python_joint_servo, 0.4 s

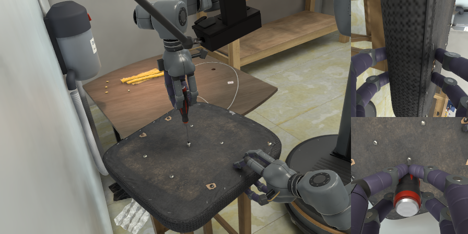R joints 73 53 -65 76 -103 99 134, 679 -323 372, 0 0 -100, 41 91 0, 0, tips 23 -10 175, 22 8 174, -22 7 173, -22 -10 174. L joints 39 15 -51 49 -69 67 -100, 647 -111 167, -11 -90 -42, -5 -42 91, 63, tips 22 46 175, 22 -37 175, -22 -36 175, -22 45 175. Torso joints 526. Camera 1243 319 873, -53 -65 -54, -71 69 -14
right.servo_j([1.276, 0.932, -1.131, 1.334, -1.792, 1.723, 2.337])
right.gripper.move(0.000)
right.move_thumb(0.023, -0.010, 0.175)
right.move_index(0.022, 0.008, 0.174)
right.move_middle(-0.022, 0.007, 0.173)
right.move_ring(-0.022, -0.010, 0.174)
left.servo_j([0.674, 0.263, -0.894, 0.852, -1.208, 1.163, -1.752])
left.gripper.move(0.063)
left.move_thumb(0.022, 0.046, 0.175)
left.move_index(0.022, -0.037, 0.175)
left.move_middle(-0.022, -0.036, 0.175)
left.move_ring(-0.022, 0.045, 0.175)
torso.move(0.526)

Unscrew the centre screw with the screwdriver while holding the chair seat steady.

right.servo_j([1.292, 0.934, -1.157, 1.326, -1.775, 1.716, 1.519])
right.move_thumb(0.022, 0.000, 0.171)
right.move_index(0.023, -0.008, 0.167)
right.move_middle(-0.021, -0.007, 0.167)
right.move_ring(-0.021, 0.007, 0.167)
left.servo_j([0.681, 0.266, -0.903, 0.856, -1.222, 1.159, -1.745])
left.gripper.move(0.049)
left.move_thumb(0.022, 0.015, 0.166)
left.move_index(0.024, 0.006, 0.158)
left.move_middle(-0.020, 0.008, 0.155)
left.move_ring(-0.020, -0.003, 0.161)
